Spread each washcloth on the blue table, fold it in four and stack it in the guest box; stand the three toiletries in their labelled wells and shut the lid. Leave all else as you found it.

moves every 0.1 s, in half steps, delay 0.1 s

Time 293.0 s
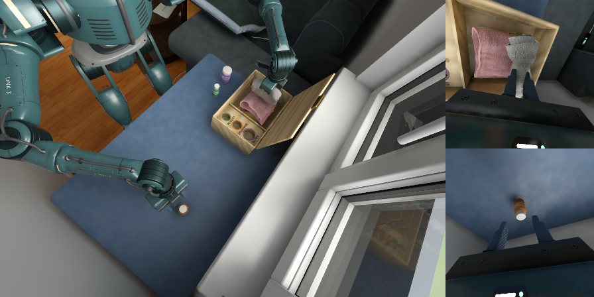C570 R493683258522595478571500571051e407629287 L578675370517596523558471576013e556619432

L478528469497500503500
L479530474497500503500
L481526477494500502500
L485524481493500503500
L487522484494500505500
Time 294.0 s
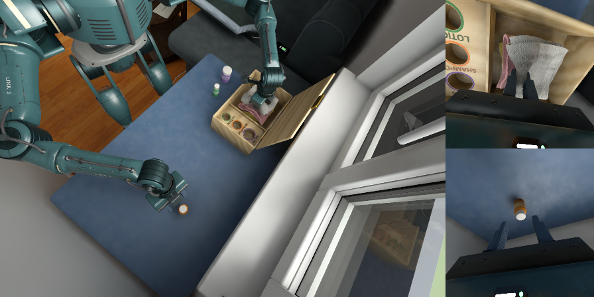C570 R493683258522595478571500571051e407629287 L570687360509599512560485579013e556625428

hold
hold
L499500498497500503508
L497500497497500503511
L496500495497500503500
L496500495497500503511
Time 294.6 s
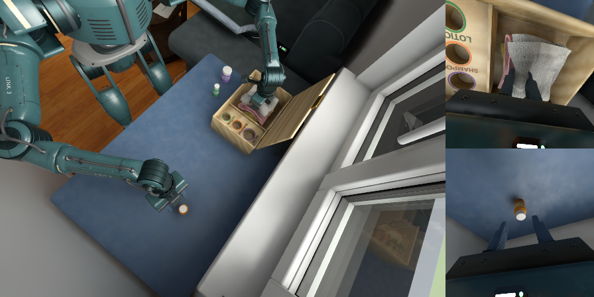C570 R493683258522595478571500571051e407629287 L570687360507599510560487579024e556625429

L496498495495500504500
L495496494495500504505
L494494492495500504500
L492492491495500504500
L494486492493500503500
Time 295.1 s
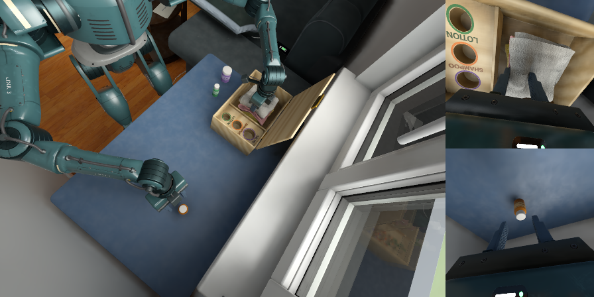C570 R493683258522595478571500571051e407629287 L568686358504600506560493579038e556625429

L495476494493500503507
L499458498495500504500
L498442504495500504505
L500432510
L499434518497500503503e502472522
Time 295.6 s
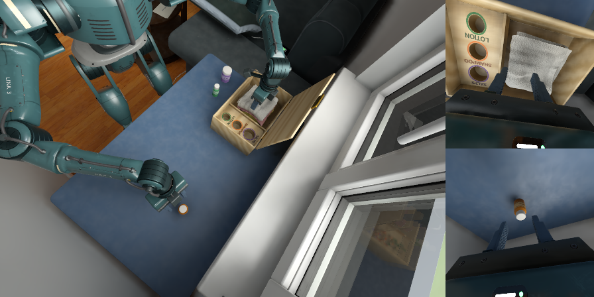C570 R493683258522595478571500571051e407629287 L567676358501600501561499580050e556622433

L491450530e502474534
L481468546501500502503
L465480564501500502500
L453482576500500500504
L450488581
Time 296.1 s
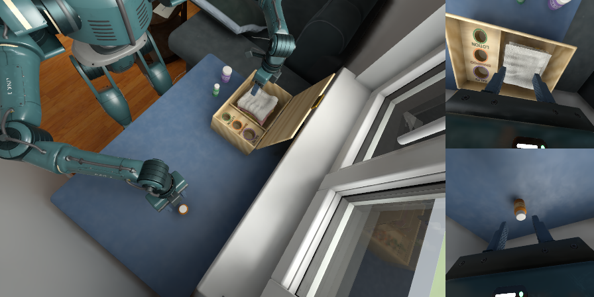C570 R493683258522595478571500571051e407629287 L562665370500600500561500579060e556618447

L450494579
L453504576
L458514575
L461524573
L461532567500500503504
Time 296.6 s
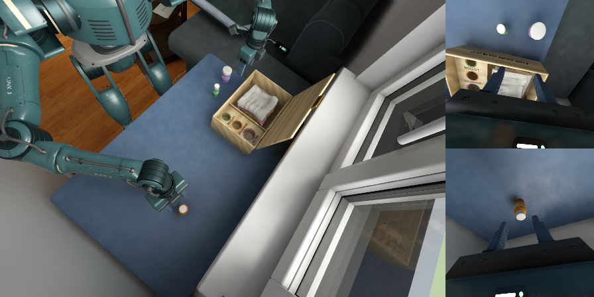C570 R493683258522595478571500571051e407629287 L550666391501600500561500579060e549618468

L466538560
L472540551
L476544537
L480550529
L485548523
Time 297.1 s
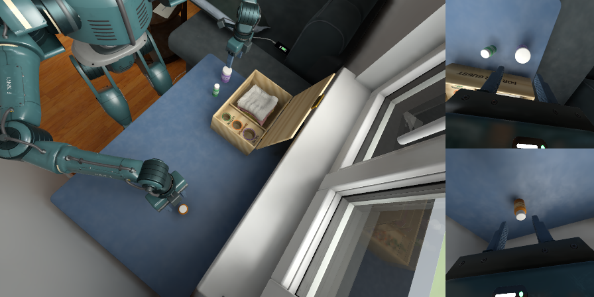C570 R493683259522595478571500571051e407629287 L542677405500600500561501580064e542618481

L488540517
L493522508
hold
hold
hold
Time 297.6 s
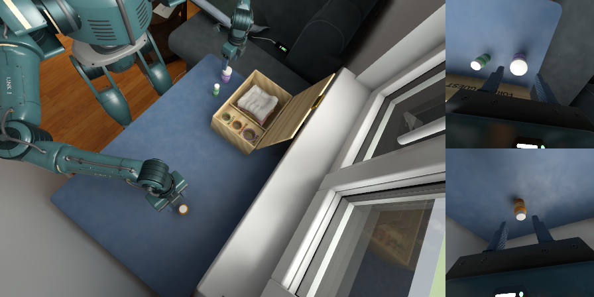C570 R493683258522595478571500571051e407629287 L540684408500600500561500580064e541618482

R506512495500500500497 L500510500
R513526487 L498522501500500500497
R516536485 L496532501
R516538485500500500496 L496536501
R513536487 L497536503
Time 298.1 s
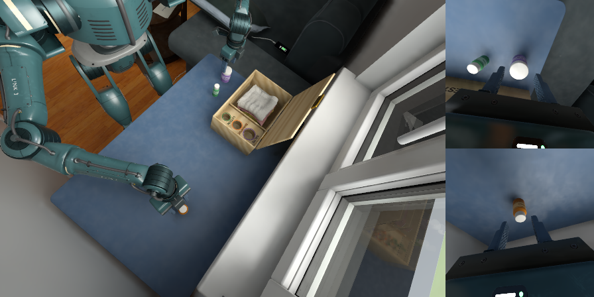C570 R496689256522595479571500570044e412632288 L539690408500600500561500580061e542619482

R511536491 L498536501
R507532492 L498534501
R507526492 L500528500
R503514497 L500516500
R502504499500500500497
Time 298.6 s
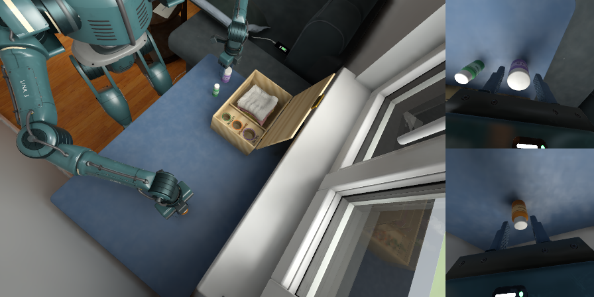C570 R497697254522595479571500570044e415635290 L539698408500600500561500580061e542621480

hold
hold
R501500502
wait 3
R500500500500500500496 L500500500500500500496
hold
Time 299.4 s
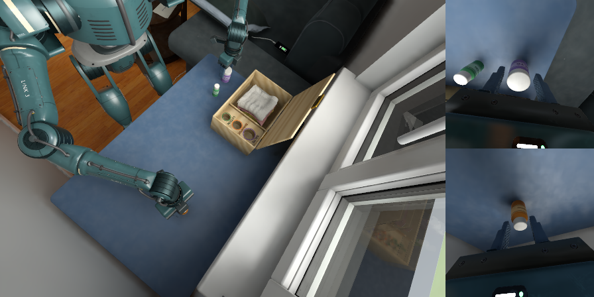C570 R498697254522595478571500570037e415635290 L539698408500600500561500580057e542621480

R500500500500500500496 L500500500500500500496
hold
R500500500500500500496 L500500500500500500496
hold
R500500500500500500496 L500500500500500500496
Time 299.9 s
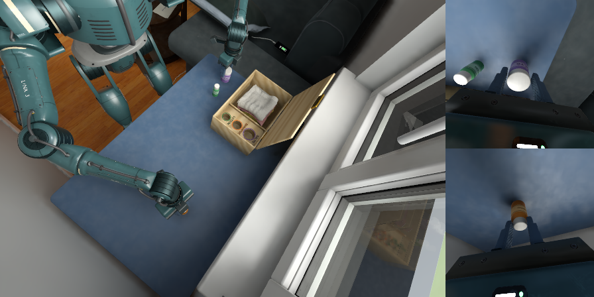C570 R498697254522595478571500571029e415635290 L539698408500600500561500580049e542621480

hold
R500500500500500500496 L500500500500500500496
hold
L500500500500500500496
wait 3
R500478503
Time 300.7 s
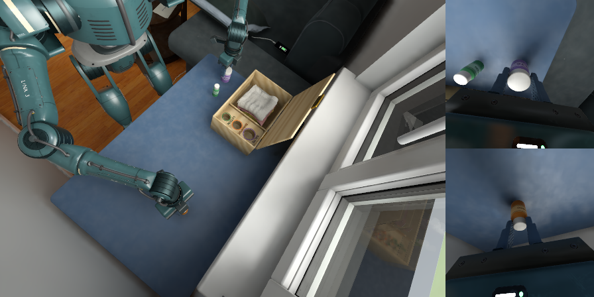C570 R498697254522595478571500570026e415635290 L539698408500600500561500580043e542621480

R501454504e495474494
R503438507e497466493
R504436512
R507444518500498500500
R513452526500496500500
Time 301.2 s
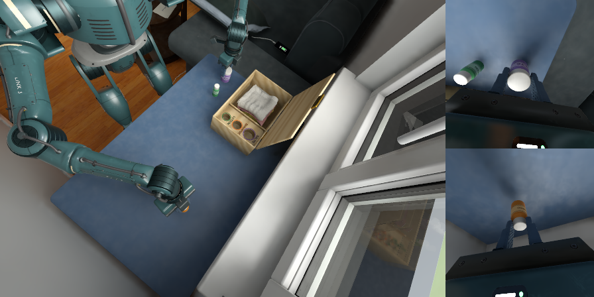C570 R499682256522595478571500571026e414628288 L539698408500600500561500580043e543620480

R523458538500492500500
R530458550500488500500
R535460559500486500500
R540464565500484500500
R542468569500482500500e534482511
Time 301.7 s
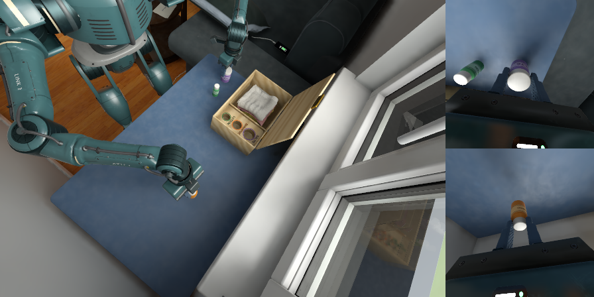C570 R507671270524595481562500578026e419624290 L539698408500600500561500580043e543620480

R544472570500482500500e537484514
R545478572500482500500e539488517
R543486573500482500500e537488517
R541490570500484500500e538490518
R544490570500484500500
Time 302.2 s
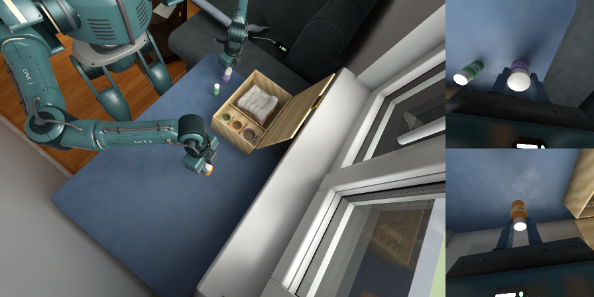C570 R519666289527595485549500587026e429621294 L539698408500600500561500580043e542621480

R547490575500482500500
R547494578500482500500
R547494580500482500500
R548494582500482500500
R550496581500482500500
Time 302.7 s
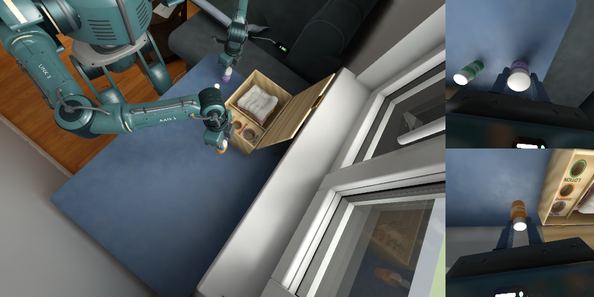C570 R531664310529595490534500594026e442620303 L539698408500600500561500580043e542620480

R547496578500484500500
R545498572500484497500
R542498569500486497500e542492546
R543506566500488500500e543490553
R541512564500488500500
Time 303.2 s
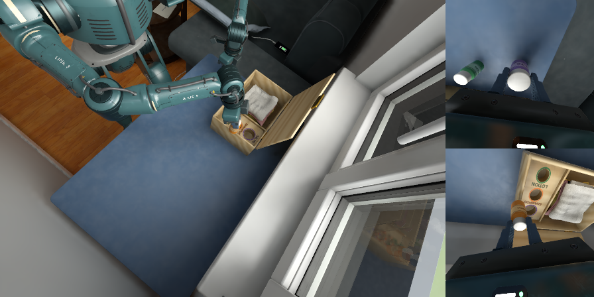C570 R544664329530595494520500598026e454619316 L539698408500600500561500580043e543620480

R535522556500490500500
R527530540499492498500
R515538522
R505544506
R502544499
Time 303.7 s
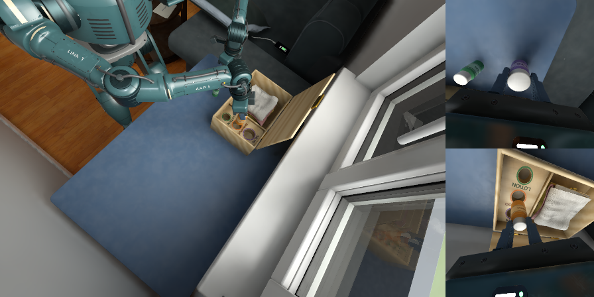C570 R550673338531595495514500599026e459623325 L539698408500600500561500580043e543620480

R499540498
R500524500
hold
R500500500
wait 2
R498502501
R498504504
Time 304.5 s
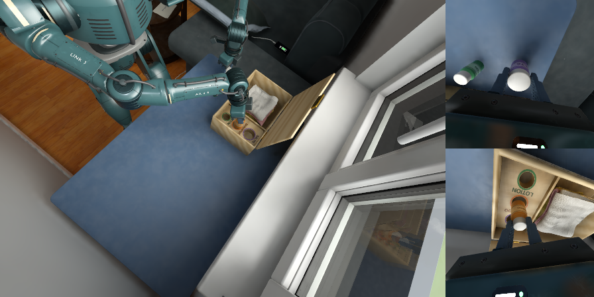C570 R550679338531595495514500599026e459626325 L539698408500600500561500580043e543620480

R498504504
R498504504
hold
R501500502501500502500
R500500500
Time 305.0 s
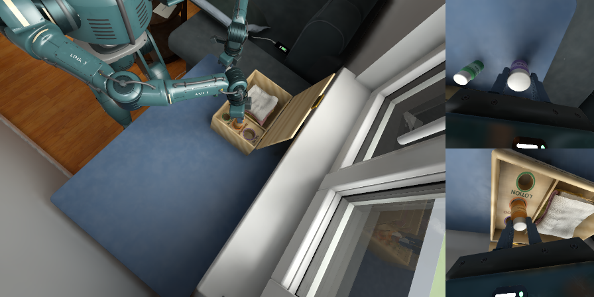C570 R549680339531595495514500599026e459627325 L539698408500600500561500580043e543620480

hold
hold
R501504502
R501508502
R501510502
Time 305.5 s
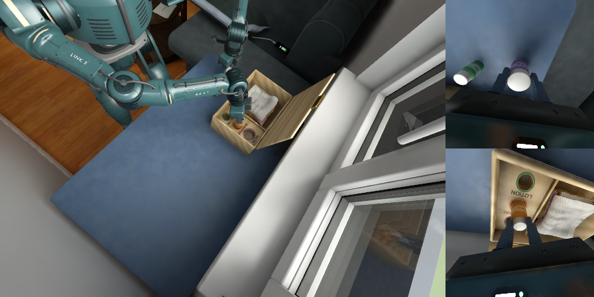C570 R549680339530595496514500599026e459627326 L539698408500600500561500580043e543620480

R500510500
hold
hold
hold
R500508500
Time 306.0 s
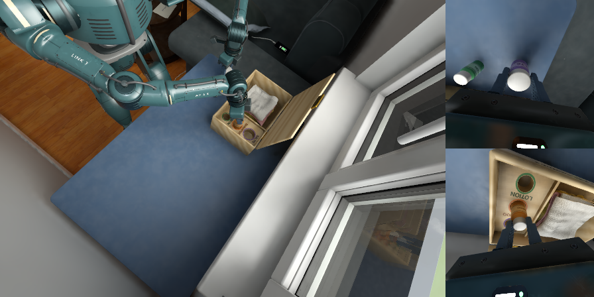C570 R549682339530595496514500599026e459628326 L539698408500600500561500580043e543620480

R500516500
R500520500
R500518500
hold
R498504501
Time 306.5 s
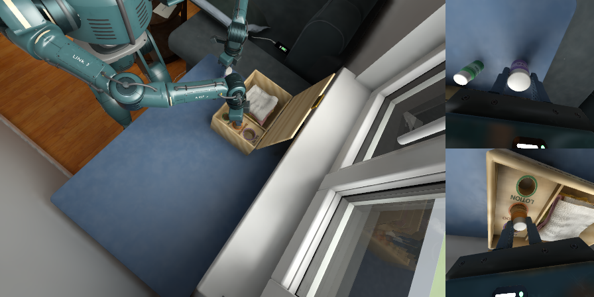C570 R549686339530595496514500599026e459630327 L539698408500600500561500580043e543620480

hold
R500500500
hold
R500504500
R500508500
R500510500
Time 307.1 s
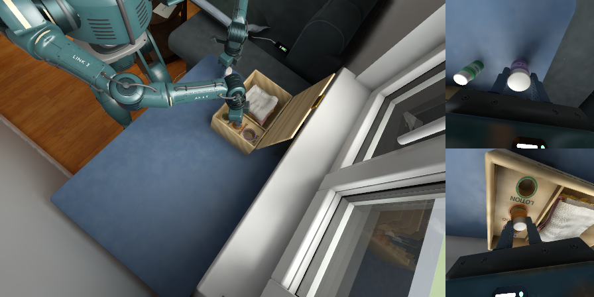C570 R549687339530595496515500599026e459631327 L539698408500600500561500580043e543620480

R500510500
hold
hold
hold
hold
R500504500500500500512
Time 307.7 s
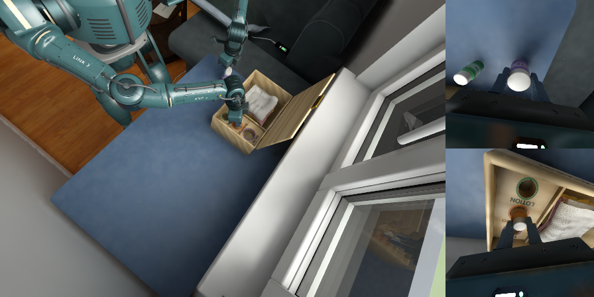C570 R549688340531595496514500599026e459631327 L539698408500600500561500580043e543620480

R500502500
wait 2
R500498500
hold
R500488500
R497472500
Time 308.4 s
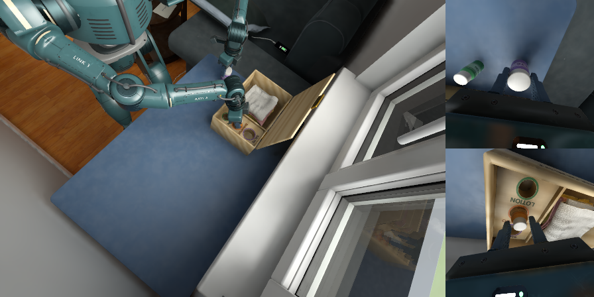C570 R549688339531595496514500599038e459631327 L539698408500600500561500580043e543620480

R496454501500500500503e500470487
R496438501
R496434501
R497440500
R497458500
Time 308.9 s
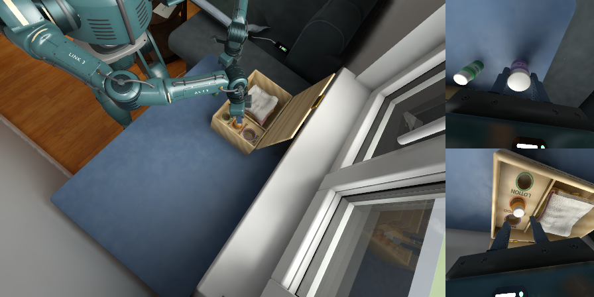C570 R548674340531595496514500599041e459623324 L539698408500600500561500580043e543620480

hold
R500496500
hold
hold
R480494491500506500503 L499484498
R455488480500510500506 L500466497
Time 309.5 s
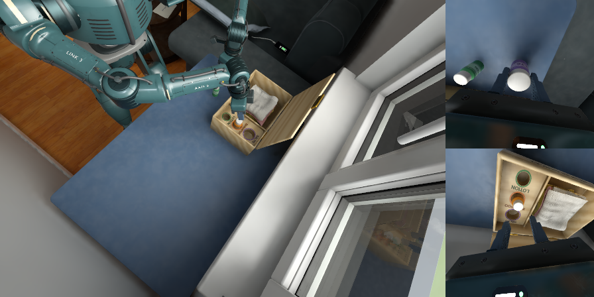C570 R548670340531595496515500599042e458622322 L539697408500600500561500580043e542620480

R434482466500514500500 L502450496
R423480462500514500503e444490427 L503444495
R419484460500514500500 L501444494
R419488460501514502500 L501446494
R420494462501514504500 L504450489
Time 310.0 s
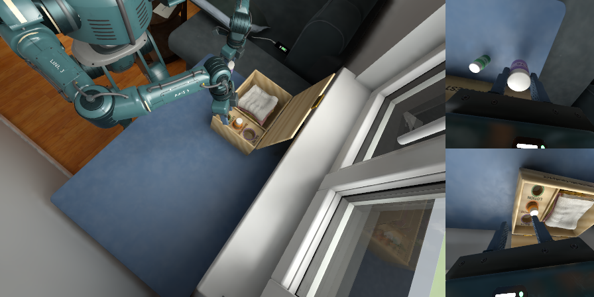C570 R529665330530595491527500596050e442621303 L539684407500600499561501580043e541618482

R421500463502514506504 L506456485
R420504462503512507500 L508458478
R418502458505512509500 L509458472
R418502458505512509500e436500465 L511458468
R420502462503512507504e436496469 L514460463
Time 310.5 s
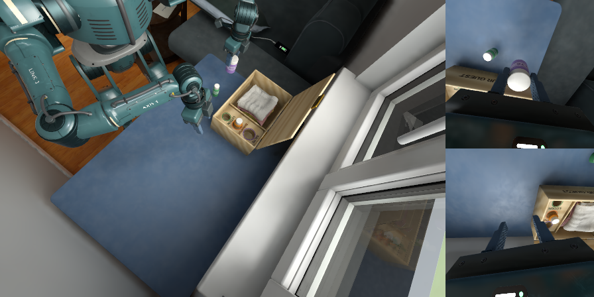C570 R508665320524597491538499592054e425622292 L541672401500600500561501579043e545618476

R428502465501510507500 L513466459e526494456
R438500471502508506500 L513472456e526494453
R450500476501506504500 L515480455e522496451
R462500482 L516488453e521498450
R476500489501502502500 L519494444
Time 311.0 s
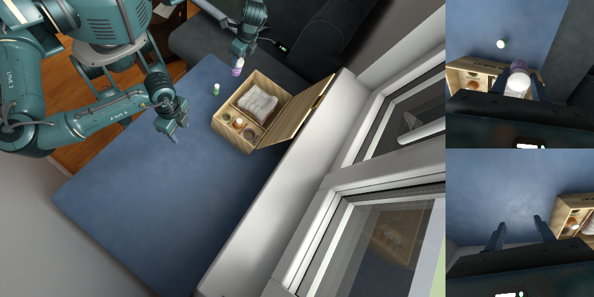C570 R491665312519598490545500589058e412622287 L545664390499600500561500579043e551617464

R484500493501502502503 L521500437
R488502492 L525500423
R489500493 L528500413
R491500495 L530500404500500497500
R491500495 L531500398e508496401
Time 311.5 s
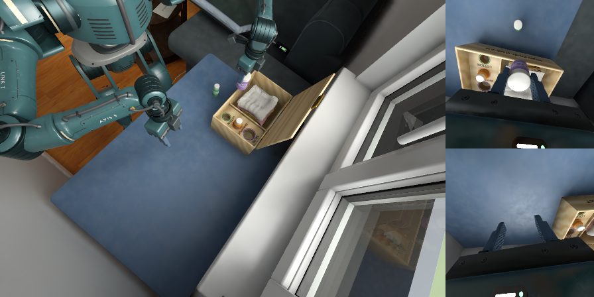C570 R487665310518598490546500589061e408622286 L551664370499600500561500580043e556618442

R492500496 L531500398e501492402
R493500498 L531498401e495494404
R493500498 L527500409e488498412
L524500419e484498420
R496500498 L519498434e483496434
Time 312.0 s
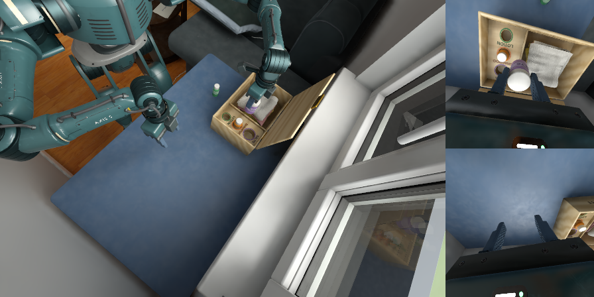C570 R485665309518598490546500589061e406622286 L558664344500600501561500580043e554617417

L513500449e484494449
L508506465
L506516475
L503532482
L503542485
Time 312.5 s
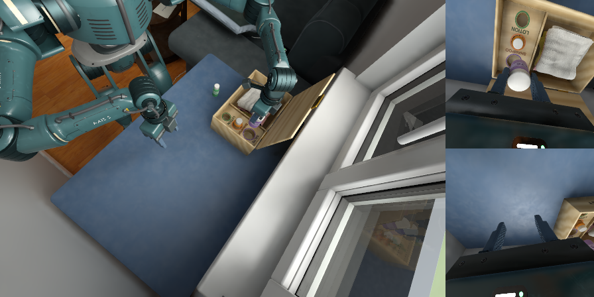C570 R484665309518598490546500589061e406622286 L561666333500600500561500580043e551618407

L503548487
L500548487
L500540490
L501530494
L500518497
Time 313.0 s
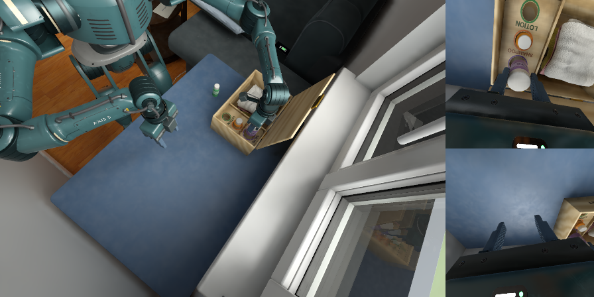C570 R484665309518598491546500589061e406622286 L561678330500600500561500580043e549623404

hold
hold
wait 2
L499500498
L497504497
L497508497
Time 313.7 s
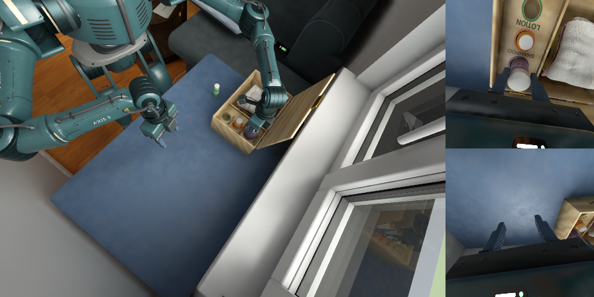C570 R484665309518598490546500589061e406622286 L561680329500600500561500580043e549624404

L499510498
L500510500
L500510500
L500508500
L500506500
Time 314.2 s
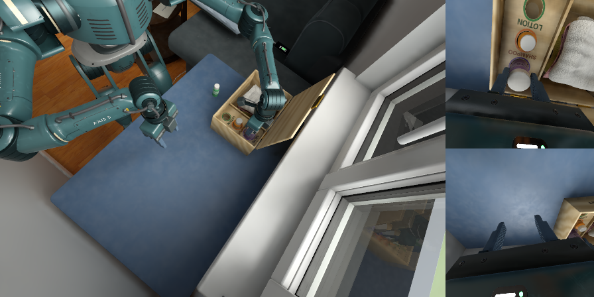C570 R484665309518598491546500589061e406622286 L561683329500600500561500580043e549625403

L500504500
hold
hold
hold
L500504500
L500510500
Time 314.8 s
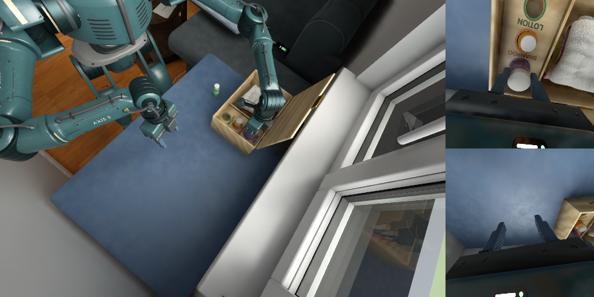C570 R484665309518598491546500589061e406622286 L561684329500600500561500580043e549626403

L500516503
L500518503
L500518500
L500514500
hold
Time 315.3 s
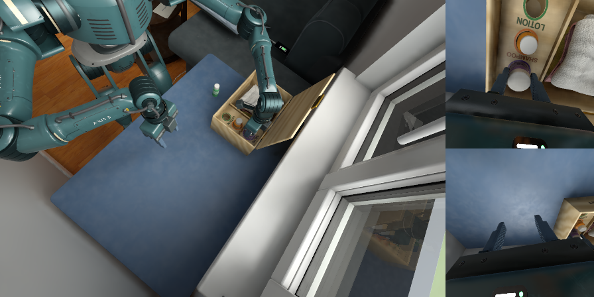C570 R484665309518598490546500589061e406622286 L561688329500600500561500580043e548628403

L500500500
hold
hold
L500500500500500500490
L500502500500500500510
L500502500500500500505
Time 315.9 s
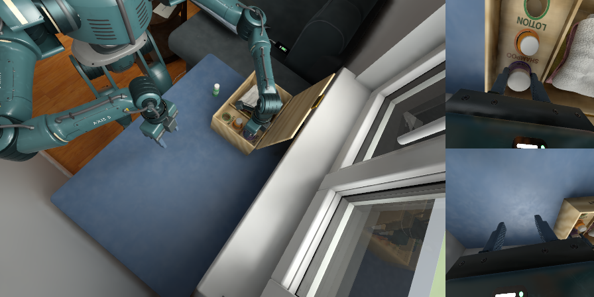C570 R484665309518598491546500589061e406622286 L561689329500600500561500580042e548628403

L500502500
hold
L500500500500500500505
hold
hold
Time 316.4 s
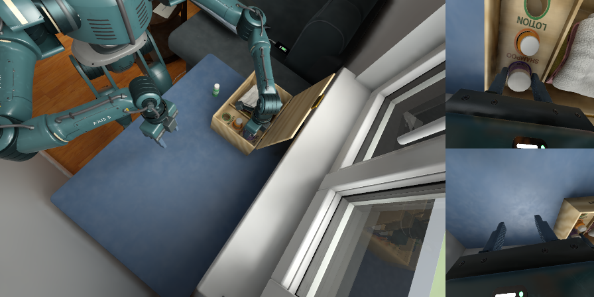C570 R484665309518598491546500589061e406622286 L561689329500600500560500580053e548628403

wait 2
L500496500
L500492500
L500478500
L500462500
L498444501e505470503
